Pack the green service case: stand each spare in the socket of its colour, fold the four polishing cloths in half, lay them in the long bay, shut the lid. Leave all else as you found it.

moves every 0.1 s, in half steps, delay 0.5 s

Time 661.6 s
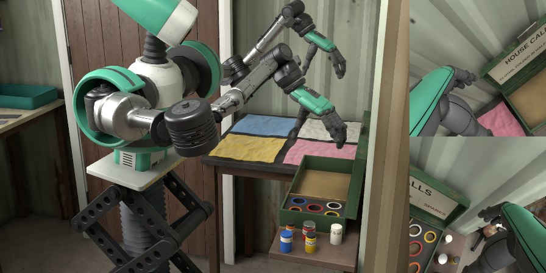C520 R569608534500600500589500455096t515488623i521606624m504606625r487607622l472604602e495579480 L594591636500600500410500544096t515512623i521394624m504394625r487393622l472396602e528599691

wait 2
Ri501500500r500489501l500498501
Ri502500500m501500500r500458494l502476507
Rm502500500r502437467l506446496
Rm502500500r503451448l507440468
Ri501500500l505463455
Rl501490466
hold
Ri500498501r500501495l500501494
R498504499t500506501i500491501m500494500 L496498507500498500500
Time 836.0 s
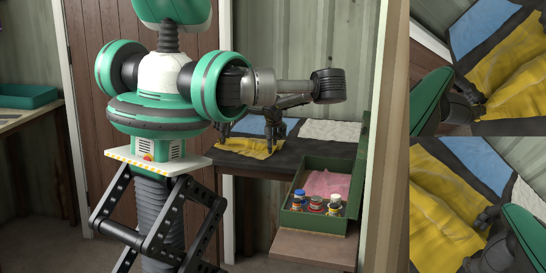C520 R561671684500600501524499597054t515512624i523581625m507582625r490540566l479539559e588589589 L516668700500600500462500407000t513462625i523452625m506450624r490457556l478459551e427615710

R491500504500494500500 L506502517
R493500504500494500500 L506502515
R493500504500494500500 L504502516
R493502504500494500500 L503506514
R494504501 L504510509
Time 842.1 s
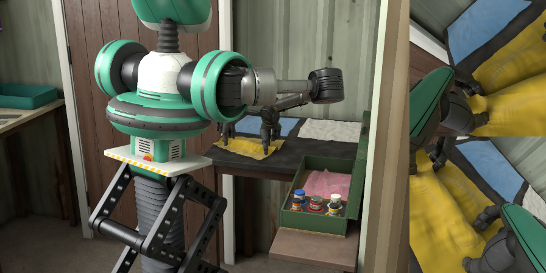C520 R556674686500600500513500599054t515512624i523581625m507582625r490540566l479539559e587590592 L520674708500600500463500407038t515480626i524427628m506428627r490460565l479460559e428616709

Lm500506502
Lm500510503
Rt499502500 Lm500509503
hold
Lm500504501
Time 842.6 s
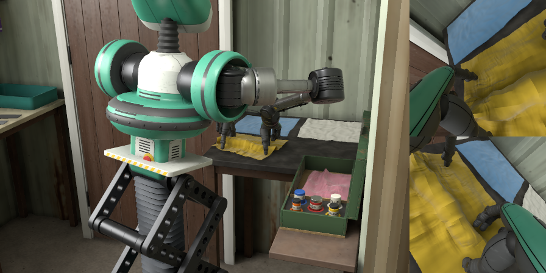C520 R556674686500600500513500599055t515511624i523581625m507582625r490540566l479539559e587590592 L519675709500600500463500407096t515512623i523393624m506383622r490460566l479460559e428616709

hold
Lm501504501
hold
hold
Lm500504501
hold
Rt500502500
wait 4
Lm500504500
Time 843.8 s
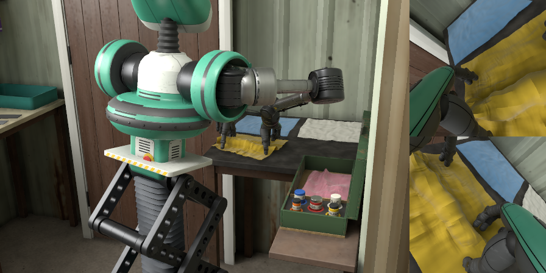C520 R556674686500600500513500599054t515512624i523581625m507582625r490540566l479539559e587590592 L520674709500600500463500407096t515512623i524394624m506394625r490460566l479460559e428616709

hold
Lm500504501
hold
hold
hold
Rt500501500
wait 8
Lm500502500
hold
hold
Rt500501500
Rt500501500
Rt501500500
Rt501500500
Rt500500501
Rt500501500
Rt500501500
Rt500500499
hold
Lm501502501
hold
hold
hold
hold
Rt500500501
Lm500501500
hold
hold
hold
Lm500501501
hold
hold
hold
Lm500501500
Rt500500499
hold
hold
hold
hold
hold
hold
hold
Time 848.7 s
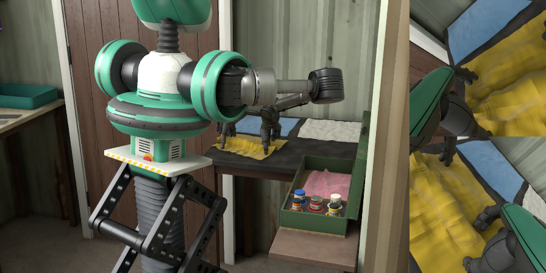C520 R556674686500600500513500599054t515512624i523581625m507582625r490540566l479539559e587590592 L520674709500600500463500407096t515512623i524394624m506394625r490460566l479460559e428616709

hold
Rt500500501
hold
hold
hold
hold
Rt500499500
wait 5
Rt500499499 Lm500500499
hold
hold
Lm500500501
hold
hold
hold
R500496500t500497500i500504500m500503500 L500496500t500492501i500508501m500504500
R500494500t500492500i500509500m500509500 L500490500t500486501i500514501m500509500
R500490500t500487500i500514500m500514500 L500480500t500484501i500515501m500512500
R500488500t500484500i500516500m500516500 L500474500t500486500i500513500m500512500
R500486500t501485499i500512500m500516500 L498472499t500488500i500512500m500512500
R500486498t500489499 L500472498t500494500i500505500m500512500
R500486498i500504499 L498474492500502500500m500501500
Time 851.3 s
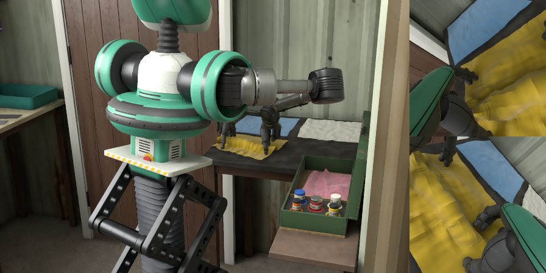C520 R556674686500600501513500599055t515512624i523581625m507582625r490540566l479539559e587590592 L520674709500600500463500407096t515512623i524395624m506394625r490460566l479460559e428616709

R500488498i500504499 L497482486498504500500t501486499i499507500m500504499r500500499l500500499
R501488498 L495490479498506500500t500499500i500503500m500503500r500500501l500501500
R501490498i500501500 L494496473498508500500t500501500i500501500m500505500r500500501
R503492495498504500500 L493500469498510500500
R504496493496508501500 L493502469498510500500m500502500
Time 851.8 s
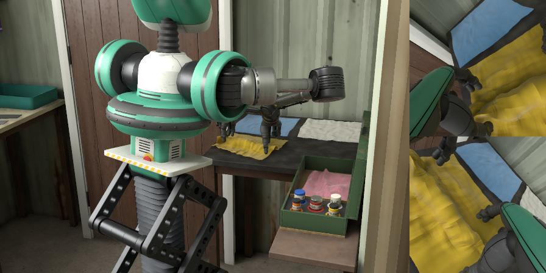C520 R556671686500600501513499599096t515491623i524602625m507604625r490540566l479539559e588589591 L519669708500600500463500407060t515490624i524417625m506412625r490460566l479460559e428615710

R506498490496508501500 L493502469499510502500
R508500490498508500500 L492502467499510502500
R508502490498508499500 L494502466498510500500e499498502
R508504490496508499500 L495502468498510500500
R506504490496508501500 L493500471496510501500
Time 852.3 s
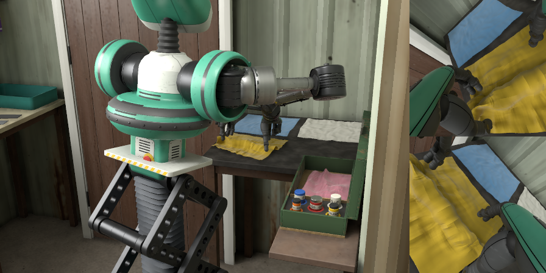C520 R557668686500600500514500599096t515487623i524606624m507606625r490540566l479539559e588587590 L518665703500600498458498409052t515486624i524420625m506419625r490460566l478461559e426614710

R506504492498508500500 L493500469496510501500
R504508493498506500500 L493504471498510500500
R503510495 L496508474498508500500
R501512498 L496516484
R500512500 L498524492500502500500
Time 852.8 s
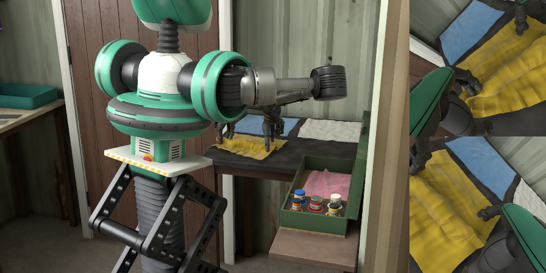C520 R559668683500600497522503598096t515487623i524606624m507606625r490540566l479539559e588587589 L516666694499600497450497414052t515487624i524420625m506420625r490460566l478461559e426615710

R500512500 L499526496
R500510500 L500522498
R500506498 L500516500
R500504498 L500510500
L500504500
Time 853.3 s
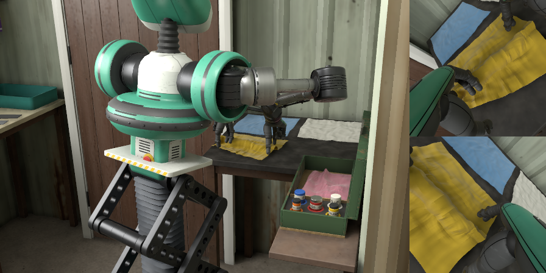C520 R560671682499600496526504597096t515487623i524606624m507606625r490540566l479539559e588588589 L515668688498600495444495418052t515487624i524420625m506420625r490460566l478461559e425616709

hold
hold
R498500500 L500500500
L500502500
R500502500
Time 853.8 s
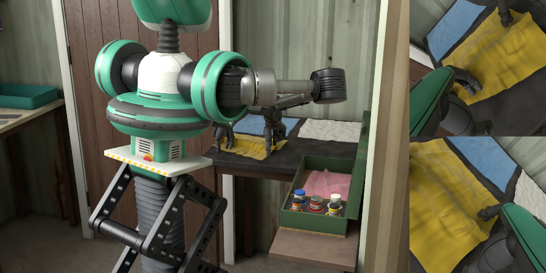C520 R560673681499600496526504597096t515487623i524606624m507606625r490540566l479539559e588589589 L515673687498600495443495418052t515487624i524420625m506420625r490460566l478461559e425618708

L498502500
R500504500 L498502500
Rm499500500 L500504500
hold
Rm499501500
L500504500499500502500
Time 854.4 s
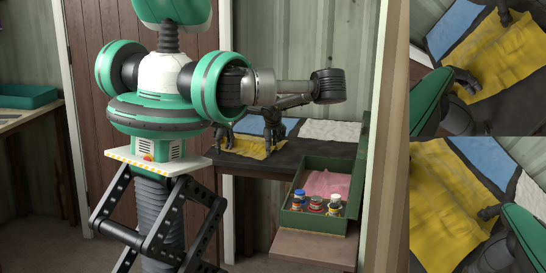C520 R560673681499600496526504597096t515487623i524606624m507606625r490540566l479539559e588590589 L515674687498600496443495418052t515487624i524420625m506420625r490460566l478461559e425618708

hold
Lm500499501
L499502496
R503502503 L498502492i500499500
L498504490
R503502505m499501501 L499504488m501501500
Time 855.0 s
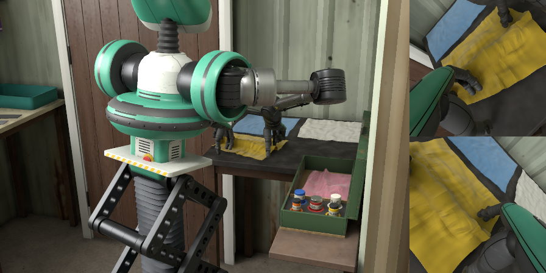C520 R559674682499600496526504597096t515487623i524606624m506606625r490540566l479539559e588590589 L515674687498600496443496418052t515487624i523420625m506420625r490460566l478461559e425618708

R503502505m500502501 L501502485
R503504505m500504500 L501502485m501503500
R505504505 L499502486m501504500
R505502505m500507499 L499502488
R506502507m499508499 L499502488
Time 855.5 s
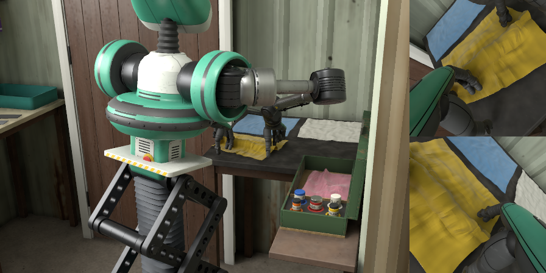C520 R560673682499600496525504597096t515487623i524606624m506605625r490540566l479539559e588590589 L515674687498600496444495418054t515487624i524419625m506417626r490460566l478461559e426619708

R504502507 L501502487m500504500
R503502505m499506499 L501502485
R503502505 L499502488
R503502505 L499502488
R501500506m500503500 L499502488
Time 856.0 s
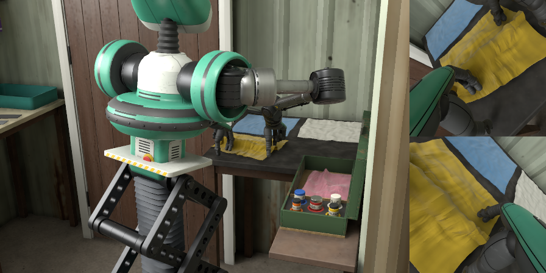C520 R560673683499600496526504597096t515487623i524606624m506605626r490540566l479539559e588590590 L515674684497600496443495418053t515487624i524419625m507418626r490460566l478461559e427620707

R501502506 L499502486
R503502505 L499502486m500503499
R503502505m501502500 L501502487
R503502505 L501502487
R501502506 L500500490i500501500m499501500
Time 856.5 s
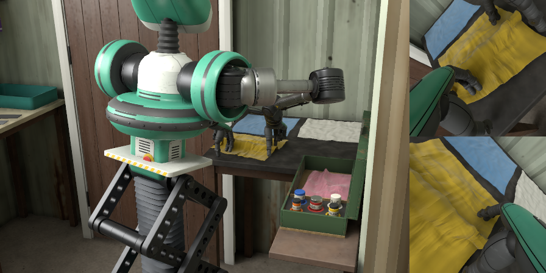C520 R561673684499600496526504597096t515487623i524606624m506608625r490540566l479539559e588590591 L515674681497600496443495418052t515487624i524419625m507420626r490460566l478461559e428621707

R501502506 L500500490m499500500
R503502505m500504499 L500502490m500499500
R503502505 L499502488i501502500m500498500
R504502507 L499502488
L499502488
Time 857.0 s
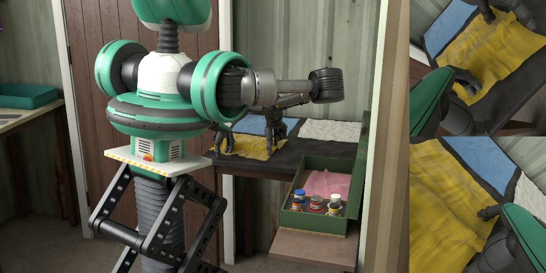C520 R561673686499600496526504597096t515487623i524606624m506606626r490540566l479539559e587590592 L514674678497600496443495418052t515487624i523418625m507422625r490460566l478461559e429622706

R501502506 L500502490
R501502506 L500502490i500503500m501500501
R501500506m500503499 L500502490
R503502505 L499502488
R503502505 L500502490
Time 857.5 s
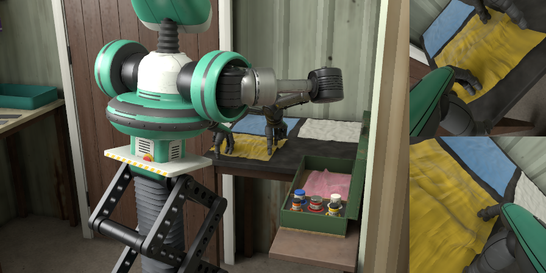C520 R562673687499600496526504597096t515487623i524606624m506607625r490540566l479539559e587590593 L514674675497600495443495418053t515487624i524419625m506420625r490460566l478461559e430623705

Rm501500500
Rm500501500 Li499500500
R500500500 Li500499500m500503500
Rm500500501
Rt500505502i500495501m500493501 L501500498t500505500i500494500m501498500
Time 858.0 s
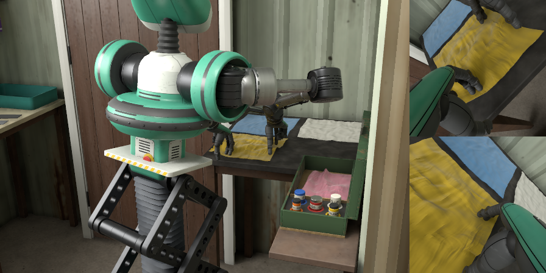C520 R562674688499600496526504597096t515487623i524606624m506608625r490540566l479539559e587590594 L514674673497600496443495418053t515487624i524420625m506418625r490460566l478461559e431624705

R500498500t500511501i500489501m500487500 L500492498
R500496500t500511501i500488500 L500482502m501498500
R500492500t500511500i500489500m500488500 L501472506
R500490502t500511500i500495500m500489500 L503476514500498500500m499499500
R500488502t500509501i500496501m500495501 L505486530500496500500
R501490504t500502500i500498500m500499500 L506494542500494500500
R501492506t500501500i500499500m500499500 L507498546500494500500
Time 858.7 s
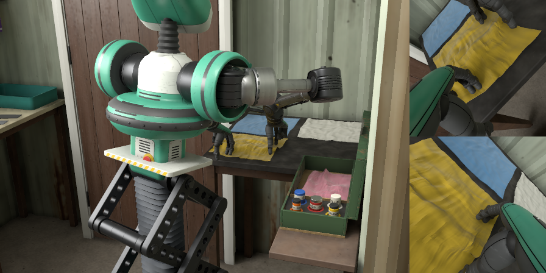C520 R562673688499600496526504597087t515496625i523597626m507599625r490540566l479539559e587590594 L514673672497600495443494418060t515491624i524416625m507416626r490460566l478461559e432624705

R502496508t501513499i500494500m500492499r500500499l500501499 L507498546502494500500
R504496509t500500499i500499500m500498500r500500501l500500501 L507498546502494500500e488482509
R505496511t500504500i500497500m500497500r500500501l501500500 L507498546
R503496512t500495500i500500499m500502500l500500501 L507500546500494500500
R502498510500502500500t500497500m500501500 L507502546500494500500
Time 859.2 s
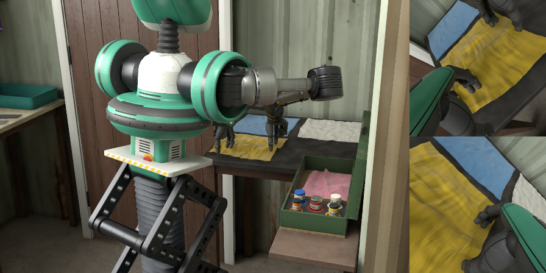C520 R562671689499600496526504597066t515507625i523588626m507588625r490540566l479539559e587589594 L515668679497600495446494416062t515492624i524415625m506415626r490460566l478461559e431622706

R503498512i500501500 L507500548500494500500
R505498511 L507498546500494498500
R505498511 L506498544500494500500
R502500510 L507500546502494500500
R502500508 L509500545502494500500
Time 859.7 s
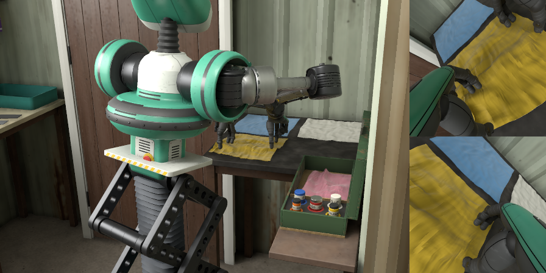C520 R563670692499600496526504597058t515511624i523584625m507584625r490540566l479539560e586588596 L517669690497600495450495413062t515492624i524415625m506415626r490460566l478461559e428618708

R501504506 L507500546500494500500
R501506506 L507498546500494500500e499488506
R501508504 L506502544502494500500e501488506
R500510502 L505506540502494500500
R500510500 L505512530
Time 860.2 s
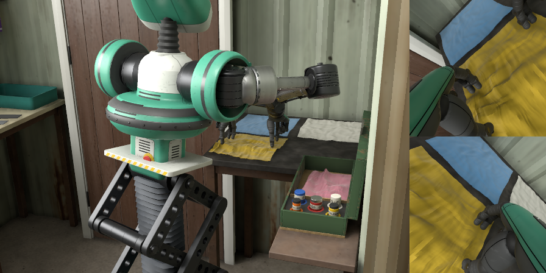C520 R564670695499600496526504596061t515509624i523585625m507585625r490540566l478539560e585588598 L519669703498600496455495411062t515492624i524415625m506415626r490460566l478461559e426617709

R500508500 L502518516
R500506500 L501522506
R500504500 L500518500
L500512500
R500500500
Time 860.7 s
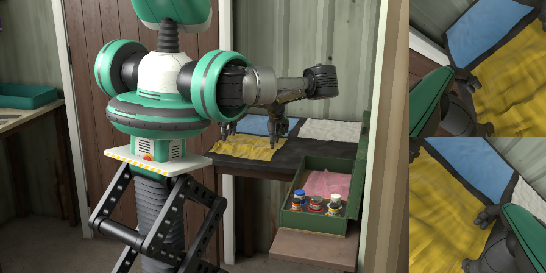C520 R565672696499600496526504596061t515509624i523585625m507585625r490540566l478539560e585589600 L520669713498600496459495409062t515492624i524415625m506415626r490460566l478461559e427614710

hold
hold
R500502500
L500502498
R500502498
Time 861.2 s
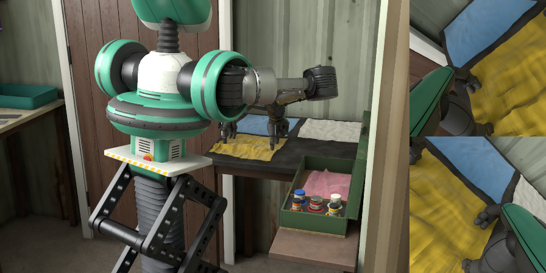C520 R565673696499600496526504596061t515509624i523585625m507585625r490540566l478539560e584590600 L521674715498600496459496409062t515492624i524415625m506415625r490460566l478461559e427616709

R500504498
hold
R500504500 L500504500
Ri500499500
Rm500500501 Lm501500500
hold
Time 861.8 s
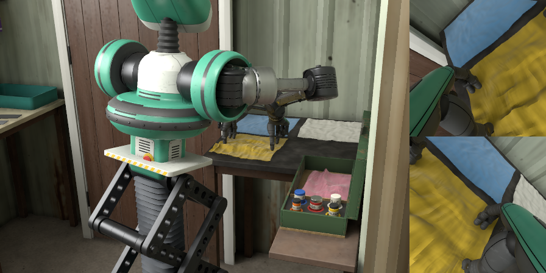C520 R565674696499600496526504596061t515509624i523585625m507585625r490540566l478539560e584590600 L521674715498600497459496409062t515492624i524415625m506415625r490460566l478461559e427616709

Ri501500500
Rm499500501
R499506496 L500502498
R499504494 L499502494
R498504490i499500500m500501500 L498502492m500500501
R497504488 L498502490
R497504488 L497504488
R497504488m500496500 L497504488m500503500
R495504489 L497502488m500505500
R495504489m500495500 L495502489m500507500
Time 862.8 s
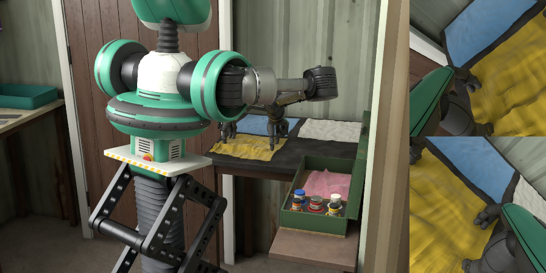C520 R564673696499600497526503596062t515509624i524585625m506586626r490540566l478539560e585590600 L520674715498600497460496409063t515492624i524415625m507413625r490460566l478461559e427616709

R497504488m501494500 L495502489m500507500
R497504488m501493500 L495502489498500500500m500507499
R495504489 L495504489
R495504489m500494500 L498502490
R495504489 L498502490
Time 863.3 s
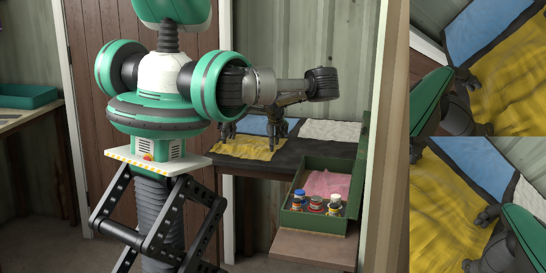C520 R564674693499600497526503596063t515509624i523585625m506589625r490540566l478539560e585590598 L520674713498600497460496409064t515492624i524415625m506412626r490460566l478461559e426616709

R497504488 L498502490
R497504488 L496502491
R495504489 L496502491m500502500
R495504489 L495502489m500502501
R495504489 L497502488m499501501
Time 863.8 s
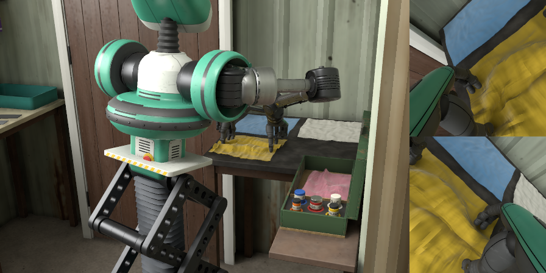C520 R563674691499600497526503596061t515509624i523585625m507585626r490540566l478539560e586590597 L519674711498600496460496409061t515492624i524415625m506417625r490460566l478461559e426617708

R497504488 L497502488
R497504488m499496499 L495504489m500503500
R497504488 L495504489
R495504489 L496502491
R495502489m500498500 L495502489m500505500
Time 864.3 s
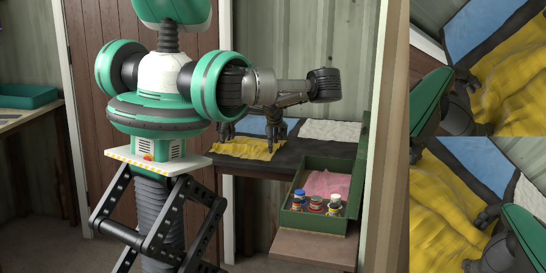C520 R562674690499600497526503596061t515509624i523585625m507585626r490540566l478539560e586590595 L518674709499600497460496409062t515492624i524415625m506416625r490460566l478461559e426617708

R495502489i501499500 L495502489
Ri501498500m500501500 Lm500505499
R499504494
Ri500497500m500501500 L500502498
Rm500501501 Lm500503500
